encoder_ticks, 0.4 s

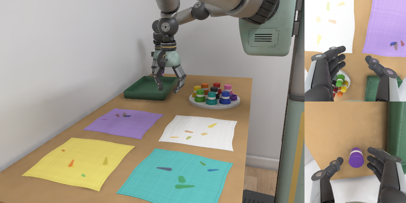R joints 90 19 -138 29 -62 41 21, 696 -391 44, -1 0 -100, 0 100 0, 61, tips 0 -40 145, 23 39 147, 0 38 147, -23 38 147. L joints 116 51 -119 138 -73 5 -2, 373 231 143, 0 0 -100, 100 8 0, 51, tips 0 35 145, 23 -32 146, 0 -33 146, -23 -33 147. Torso joints 749. Base. Camera -30 1188 443, 42 -84 -33, -90 -44 -4
3071,2261,474,2378,1348,2511,2286,61,0,-40,145,23,39,147,0,38,147,-23,38,147,3372,2633,690,3615,1220,2100,2021,51,0,35,145,23,-32,146,0,-33,146,-23,-33,147,749,0,0,2048

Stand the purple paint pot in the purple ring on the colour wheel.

3071,2262,474,2378,1348,2510,2286,42,0,-30,145,23,28,147,0,28,147,-23,28,147,3372,2633,690,3615,1220,2100,2021,51,0,35,145,23,-32,146,0,-34,146,-23,-33,147,749,0,0,2048
